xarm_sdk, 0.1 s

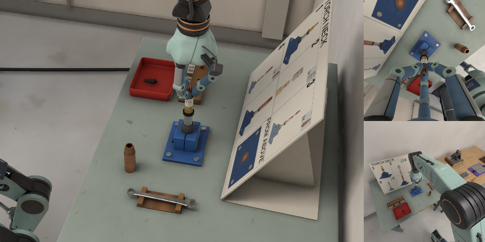R 540 -122 157, 0 0 -100, -100 1 0, 5, tips 0 -11 147, 9 5 146, -9 5 146. Camera 526 -1017 907, 0 73 -68, 100 3 4
arm.set_servo_cartesian([539.8, -121.7, 157.1, 180.0, 0.1, -90.3])
arm.set_gripper_position(31)
arm.move_thumb(0.0, -11.2, 146.9)
arm.move_index(9.1, 4.6, 146.5)
arm.move_middle(-9.0, 5.1, 146.3)

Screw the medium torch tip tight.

arm.set_servo_cartesian([539.2, -121.1, 157.9, 180.0, 0.1, -90.1])
arm.set_gripper_position(0)
arm.move_thumb(0.0, -5.2, 143.9)
arm.move_index(2.1, 0.6, 142.5)
arm.move_middle(-2.0, 2.1, 142.3)
